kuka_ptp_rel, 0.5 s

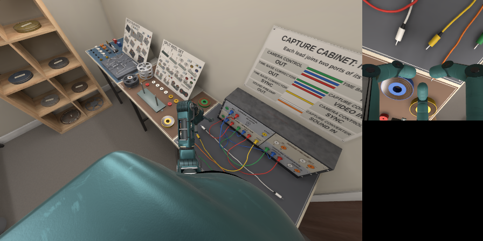R joints -45 21 98 -32 -93 -134, 432 272 925, 0 -1 -100, -99 17 0, 26, tips 0 -21 136, 18 11 136, -19 11 137. Torso joints 732. Base. Camera 81 48 1614, 40 37 -84, 68 -73 0

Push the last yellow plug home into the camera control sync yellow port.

PTP_REL {A1 1.51, A2 -4.86, A3 2.18, A4 -3.12, A5 -1.12, A6 7.19}
GRIP(30.9)
SET_thumb({thumb_x 0.0, thumb_y -3.1, thumb_z 0.0})
SET_index({index_x 1.9, index_y 1.0, index_z 0.5})
SET_middle({middle_x -2.0, middle_y 0.6, middle_z -0.1})
